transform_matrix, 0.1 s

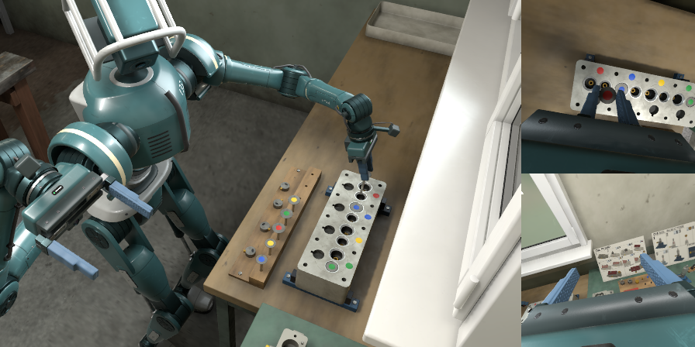R 345 -451 588, 96 -5 -27, -6 -100 -2, 110. L 589 235 207, 30 -1 -95, -3 -100 1, 30. Base. Camera 688 -745 1142, -28 64 -71, 91 42 2
right matrix: 0.273 -0.061 0.960 0.345 -0.036 -0.998 -0.053 -0.451 0.961 -0.020 -0.275 0.588; gripper: 0.110
left matrix: 0.952 -0.025 0.304 0.589 -0.022 -1.000 -0.015 0.235 0.304 0.007 -0.953 0.207; gripper: 0.030
base: 0.000 0.000 0.000

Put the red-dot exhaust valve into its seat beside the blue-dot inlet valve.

right matrix: 0.273 -0.060 0.960 0.344 -0.036 -0.998 -0.052 -0.451 0.961 -0.021 -0.274 0.588
left matrix: 0.950 -0.025 0.310 0.591 -0.023 -1.000 -0.012 0.236 0.310 0.004 -0.951 0.199; gripper: 0.024
